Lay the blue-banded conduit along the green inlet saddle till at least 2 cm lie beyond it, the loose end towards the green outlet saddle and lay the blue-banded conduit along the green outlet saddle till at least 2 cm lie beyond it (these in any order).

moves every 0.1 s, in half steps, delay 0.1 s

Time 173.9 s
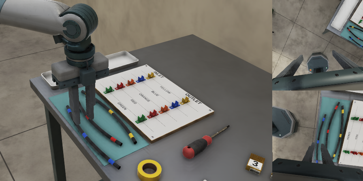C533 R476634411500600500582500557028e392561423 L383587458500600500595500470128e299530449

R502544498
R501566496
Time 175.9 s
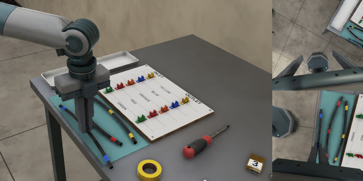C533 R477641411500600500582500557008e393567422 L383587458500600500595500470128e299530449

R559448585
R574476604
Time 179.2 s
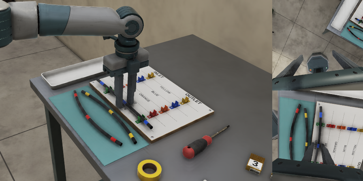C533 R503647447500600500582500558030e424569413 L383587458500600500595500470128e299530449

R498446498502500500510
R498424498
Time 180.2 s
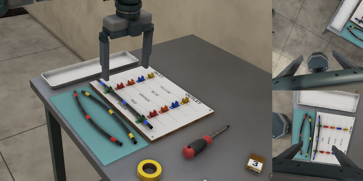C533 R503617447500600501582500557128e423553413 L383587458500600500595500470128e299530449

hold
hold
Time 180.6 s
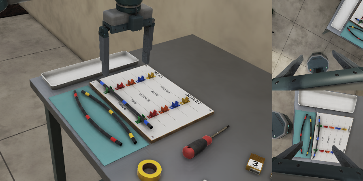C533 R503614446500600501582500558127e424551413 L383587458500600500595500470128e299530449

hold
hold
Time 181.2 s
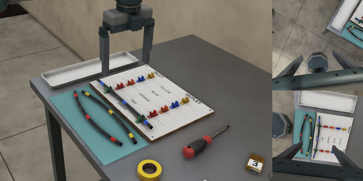C533 R503614446500600501582500558127e424551413 L383587458500600500595500470128e299530449

done
